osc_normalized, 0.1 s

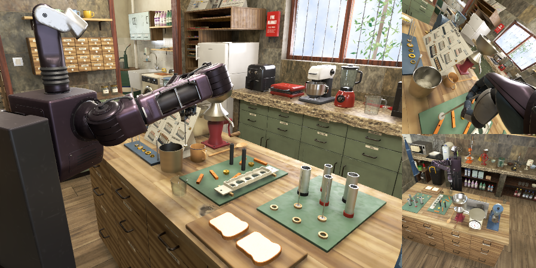R 543 -102 1195, 9 1 -100, 99 14 9, 0, tips 15 31 90, 16 44 91, 6 37 56, -8 35 50, -18 34 45. Base. Camera -429 -700 1537, 83 45 -33, 47 -88 -1

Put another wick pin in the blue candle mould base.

[0.002, -0.001, -0.001, 0.000, 0.000, 0.000, 1.00, 0.000, 0.000, 0.000, 0.000, 0.000, 0.000, 0.000, 0.000, 0.000, 0.000, 0.000, 0.000, 0.000, 0.000, 0.000, 0.087, 0.183, 0.000]
